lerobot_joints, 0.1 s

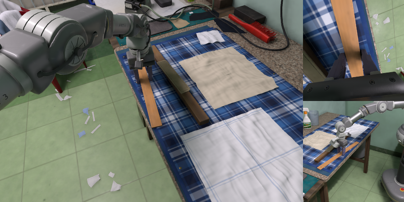R joints -5 83 9 36 -10 62 -32, 703 92 13, 0 0 -100, -68 73 0, 41. Torso joints 138. Camera 217 -297 544, 54 41 -73, 52 -85 -9
{"j1.pos": -5.1, "j2.pos": 82.9, "j3.pos": 9.0, "j4.pos": 36.0, "j5.pos": -10.3, "j6.pos": 61.6, "j7.pos": -31.6, "grip.pos": 43, "t1.pos": 137.8}

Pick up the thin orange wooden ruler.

{"j1.pos": -5.2, "j2.pos": 82.9, "j3.pos": 9.0, "j4.pos": 36.2, "j5.pos": -10.3, "j6.pos": 61.5, "j7.pos": -31.6, "grip.pos": 10, "t1.pos": 137.8}
